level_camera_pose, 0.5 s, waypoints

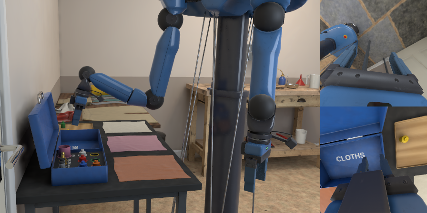R -377 348 1466, -24 97 -6, -24 0 97, 35. L 292 383 915, 0 100 0, -56 0 -83, 94. Base. Camera 455, 1 18 98, 100 -3 0
R406587617476597494476500597035 L573596479500600500444500417094 B500500500

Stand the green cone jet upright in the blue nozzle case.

R385587658476597494477500597035
